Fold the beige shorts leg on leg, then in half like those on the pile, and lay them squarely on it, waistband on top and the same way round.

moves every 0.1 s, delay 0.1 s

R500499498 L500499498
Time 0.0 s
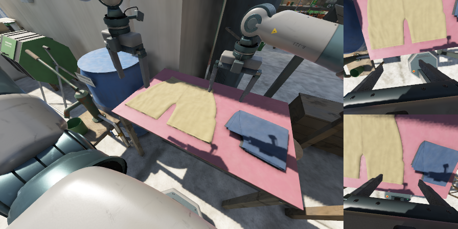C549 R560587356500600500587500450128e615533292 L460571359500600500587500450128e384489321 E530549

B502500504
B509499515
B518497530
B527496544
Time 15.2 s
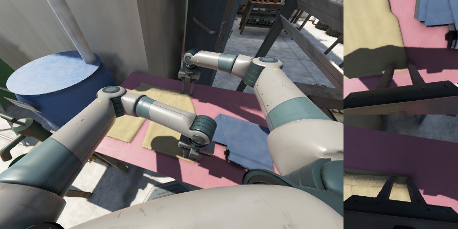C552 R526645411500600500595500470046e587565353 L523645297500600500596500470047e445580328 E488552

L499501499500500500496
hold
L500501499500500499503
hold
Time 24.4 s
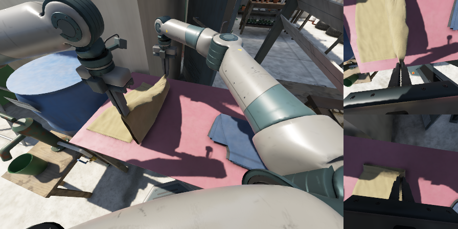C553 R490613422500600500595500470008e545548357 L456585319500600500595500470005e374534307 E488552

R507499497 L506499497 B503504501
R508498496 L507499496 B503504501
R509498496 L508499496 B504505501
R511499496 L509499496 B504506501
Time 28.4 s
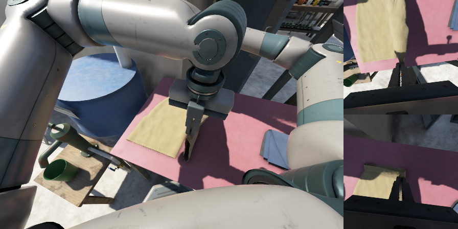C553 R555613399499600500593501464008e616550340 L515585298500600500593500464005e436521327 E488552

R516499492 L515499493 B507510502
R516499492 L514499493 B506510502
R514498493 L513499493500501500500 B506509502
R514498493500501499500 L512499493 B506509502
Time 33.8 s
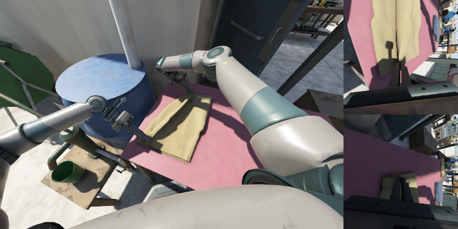C553 R535636408574567494558433454005e544558356 L469635315570566472561425475005e358592280 E488552

hold
L500500499500500500500
hold
hold
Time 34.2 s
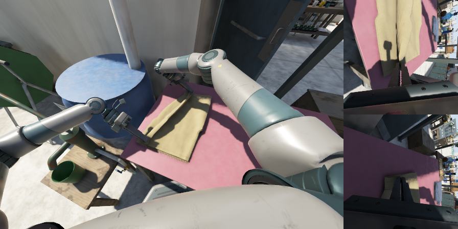C553 R534637408575566494556432453005e540561356 L468637316571565472560424476005e357594278 E488552

L501499499
hold
L501500499
R501500499500500499500 L499501499
R500501499 L497502500
R499502499 L496503500
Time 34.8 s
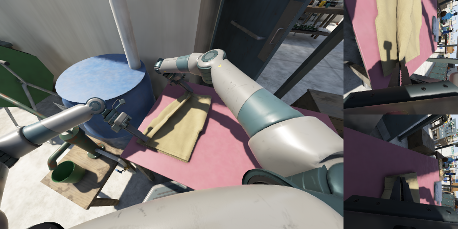C553 R534637408575566494556431453005e540561356 L467637316571564472560424476005e357594277 E488552

R499502499500500499500 L496503500
hold
hold
hold
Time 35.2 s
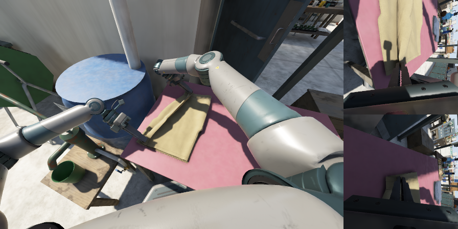C553 R534638408576565493555431453005e538562355 L466638316571564472560423476005e356594277 E488552

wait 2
R501499499499500500523 L501499499499500500523
L500499499
R500499499
R500499499 L500498500
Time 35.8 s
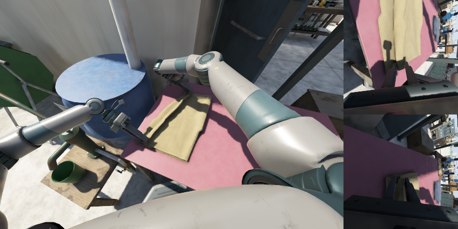C553 R534638408576565493555430454028e537563355 L466638316571564472560423477028e356594277 E488552

R499499499501500501500 L499498500
R498498500 L498497500
R497497500501500502500 L496497501
R495496500501499502500 L495497502501500501500
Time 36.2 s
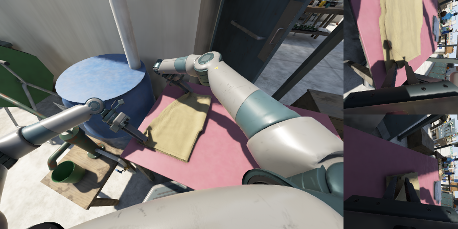C553 R533638409575565493555431454028e537563355 L465638316571564472560423477028e356594276 E488552

R491495501502498504500 L490496504502500503500
R486493502504497506500 L485494505502500505500
R480489503505497508500 L480490507503500506500
R477486503505497508500 L477487509503500507500
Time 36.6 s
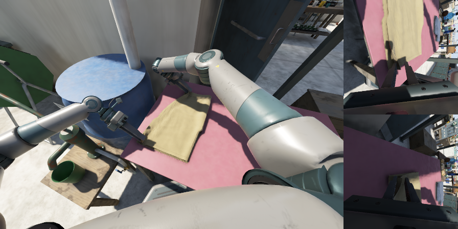C553 R530637409573568496559434453028e538560355 L462637318570566473562425476028e355592276 E488552

R477484502505497508500 L478485509503500507500
R481483501505497509500 L481484508502500508500
R486483498504497511500 L486483507503499511500
R492483495503496513500 L491482506504497514500
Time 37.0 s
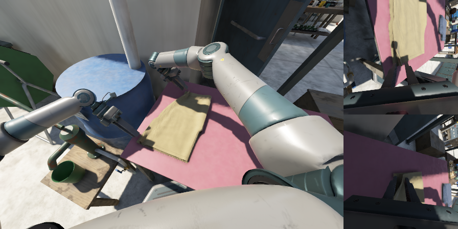C553 R522632411566575503567443452028e540554356 L454632321564573475568431473028e353586276 E488552

R494482493502496515500 L495481506505495517500
R495481493501496515500 L496480507506495518500
R494480493501496515500 L497478508506495518500
R494480493501496515500 L497476509506495518500e510468526
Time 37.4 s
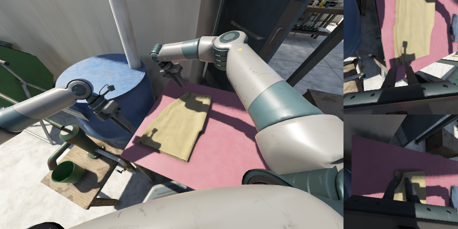C553 R519627409555583508576455453028e552546357 L451627323553583481578444473028e353578281 E488552

R493479492501496516500 L498473510506494519500
R493477491501496516500 L498471510506494519500
R494477491501496515500 L499471510505495518500
R495479492501497513500 L499473509504496516500
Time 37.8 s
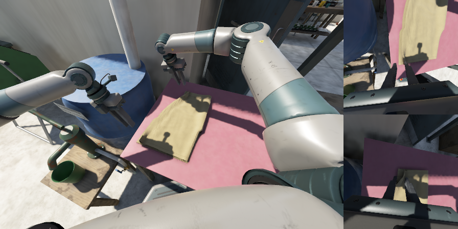C553 R516620407538592512585470457028e565540356 L450619326534593490590464476028e357566290 E488552

R495482494501497511500 L499477508503496513500
R497487495500498508500 L499482506503497509500
R498491497 L500489503502498505500
L500494501
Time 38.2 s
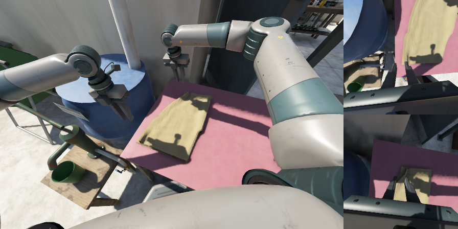C553 R514613405522596514591485461028e574537355 L449609330516599496597484480028e362557298 E488552

R499498498
L500499499
hold
R502500499 L502500498
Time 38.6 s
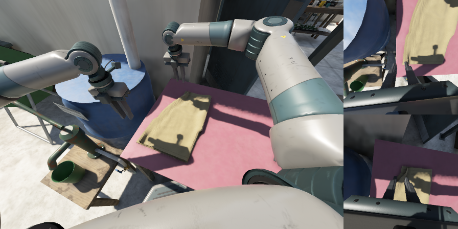C553 R514612404521597514591486461028e575537355 L449608330514599497597486480028e363555299 E488552

R508502499499500500500 L507504494500501499500
R516506499498500499500 L514509490499502498500
R527512498495501498500 L523515484499503497500
R535516498494501497500 L530520479499504496500
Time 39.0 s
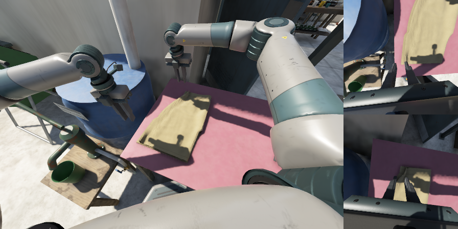C553 R516613404521597513591485461028e576538355 L451609329515599497597485479028e364557300 E488552

R540520498492501497500 L534524476498505495500
R541521498491500496500 L535526475498506493500
R538521498491501496500 L532526476498506493500
R534521498491501496500 L528526478498506493500
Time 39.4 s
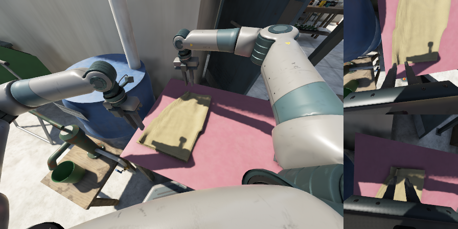C553 R530620404525597503590478462028e582541354 L463619321521598494594478474028e368563303 E488552

R528521498491501496500 L523525482498506493500
R522521499491501496500 L518524485498506493500
R515521500492500496500 L511523489498505493500
R509520502494500497500 L506523492498504494500
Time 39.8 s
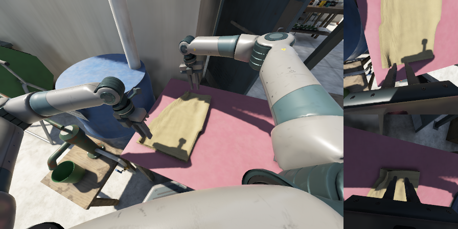C553 R539628404530595492588469464028e583546354 L471627315528595489590470468028e370573303 E488552

R504520503496500498500 L501522495
R500520504 L497521497
R497518504 L495518499
R495515503 L493516501
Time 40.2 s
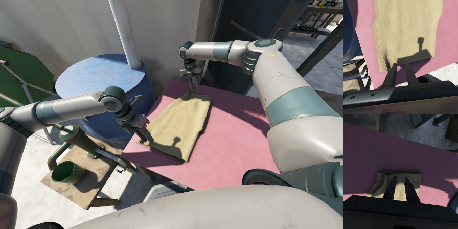C553 R541635405532594487587466466028e579551355 L471635314532594487587466466028e369580300 E488552

R492511503 L492512503
R489509503 L490509503
R487507504 L488507504
R487505504 L487505504
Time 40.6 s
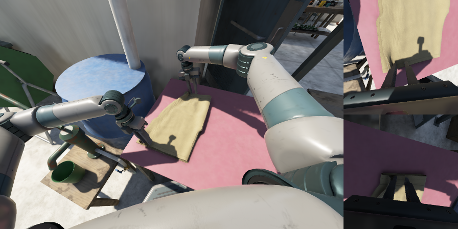C553 R538640407532594487587466465028e575555356 L468640315532594487587466466028e367582297 E488552

R486503505 L486504505
R485502505 L485502505
R485501505 L485501505
R484500505 L486500505
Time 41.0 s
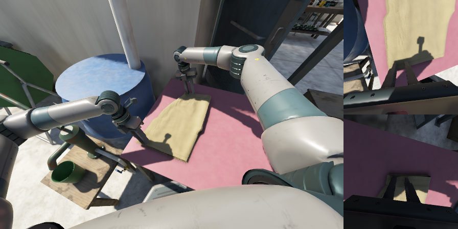C553 R533641409532594487587466466028e569556357 L464641317532594487587465466028e364582294 E488552

R485499505 L486500505e492494493
R484499505 L487499505
R485497504 L487497505
R486494503 L486494506
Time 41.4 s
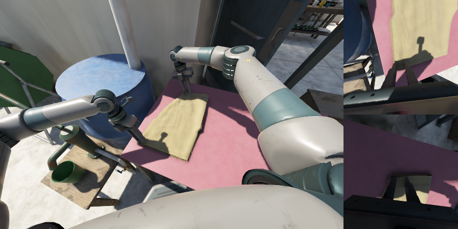C553 R528641411532594487587466466028e562558357 L459642319532594487587465466028e361581291 E488552

R487486501 L486486508
R487478500 L488478509
R489472497 L491473510501500501500
R491471495502500501500 L494471509501499502500
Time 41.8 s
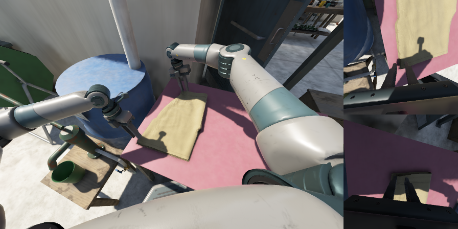C553 R523637412532594487587466465028e558556357 L454637322532594487587465466028e359578289 E488552

R493473493503500504500 L497473508501497504500
R494476493505500506500 L500474507502496507500
R495478492506500508500e525482499 L501475507503494509500
R494479491506500508500 L502476507503494510500
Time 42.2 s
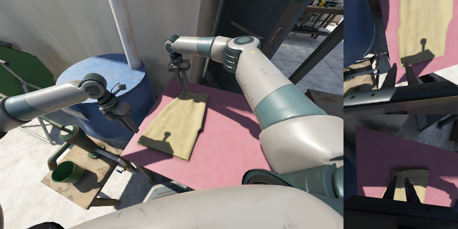C553 R520628410528596491589471464028e562550357 L453628325527596490590471468028e359572292 E488552

R494479491506500508500 L501477506503493510500
R494480490506500508500 L501477506503494509500
R494482490506499508500 L502479505503494509500
R494484490506499507500 L502480505502495508500
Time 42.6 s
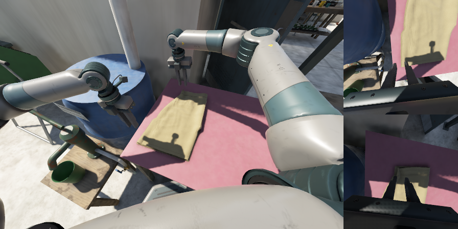C553 R518621407519598499591482463028e571544356 L453620327517598495595483475028e363564298 E488552

R495487491505500506500 L502484503502495507500
R496490493503500504500 L502488502501496505500
R498494495501500503500 L501493501501498503500
hold
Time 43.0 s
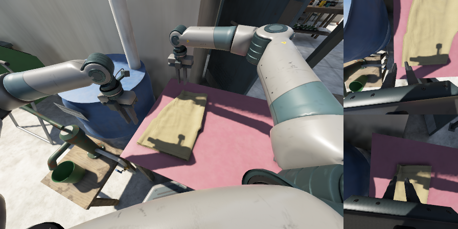C553 R516617405512599505592490462028e578541355 L454615329509600498597491480028e367558303 E488552

hold
R500499499500500500500
hold
R500499498500500500527 L500499499500500500540
R501501498501503500500 L500499500500503500540
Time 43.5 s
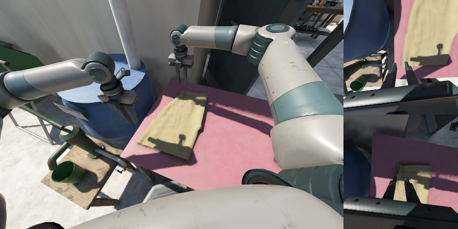C553 R516617404511599505592491463028e579541354 L454614329509600498598491480028e368558304 E488552

R503502498501506500500 L500498503500507500531
R506505498501511501500 L500498506501512500500
R507506498500514501500 L499497509501516501500
R509508498500518502500 L499497511502520501500
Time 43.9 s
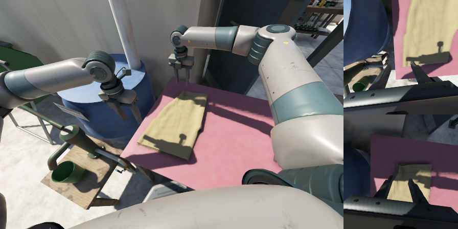C553 R517618404511599505590492457055e580542354 L453614330508600498596491473070e368558304 E488552

R509508498500520502500 L498497512501522501500
R510509497501521502500 L498497513501524501500e505496505
R510509497501522502500 L498497513501524501500
R510509497501522502500 L498496513502524501500
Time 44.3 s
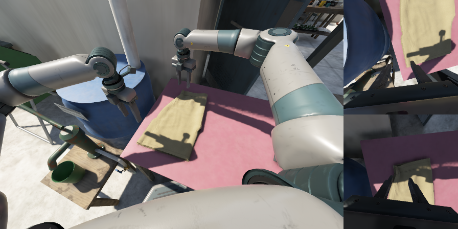C553 R520620404510599502578494438055e583544354 L453613334507600497586493450070e370557306 E488552

R510509497501522502500 L498496513502524500500
R510509497501521502500e507505499 L498496513502524500500
R510510497501521502500e505504500 L498497513502524501500
R509509497501521502500 L498497513502524501500
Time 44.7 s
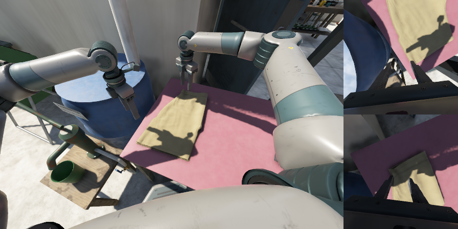C553 R523623403508600501559496419055e587545353 L452611339506600497568494427070e371555307 E488552

R510510497501522502500 L498498513501524501500
R510509498501522502500 L498497514501524501500
R510509498500521502500 L498496514502524501500
R509509497500521502500 L497496514502524501500
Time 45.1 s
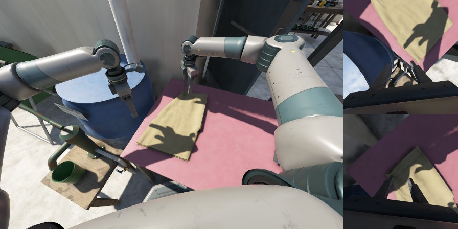C553 R526628402506600500536498407055e590548352 L451612344504600497544496410070e374555309 E488552

R509509497501521502500 L497496513502524501500
R509509497501522502500 L497497513502524501500
R509509498501521502500 L498497513502524500500
R510509498501522502500 L498497514501524500500
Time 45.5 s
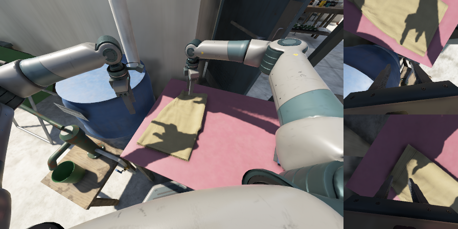C553 R530632402504600500511499401055e594550351 L450611349502600498516498401070e375555310 E488552

R510509498501521502500 L498496513501524501500
R509509497501520501500 L498496513501523501500
R508508497500518501500 L498497511502521501500
R506506498500515501500 L498498509502516500500
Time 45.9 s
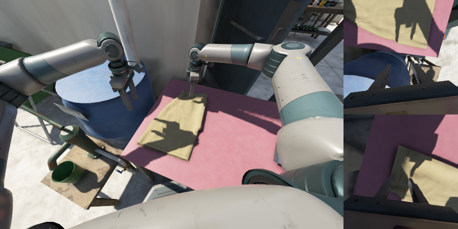C553 R533635402502600500489500401055e598552349 L450610354501600498491499400070e377554311 E488552

R504504499500511501500 L499498506501512500500
R502502499 L499498503501507500500
R501500499501503500500
hold
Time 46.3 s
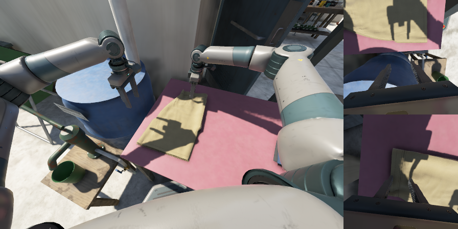C553 R535637401500600500471500404055e600553348 L449609357500600500471500404070e378554312 E488552

hold
R500499498500500500500
hold
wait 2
L499499499
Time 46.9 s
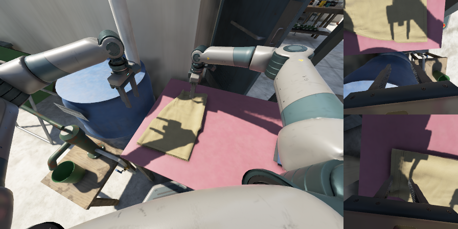C553 R535638401500600500470500404055e600553348 L449609357500600500471500404070e378554312 E488552

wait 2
R500502499
R500506499
R500510499
R499511499
R499510499
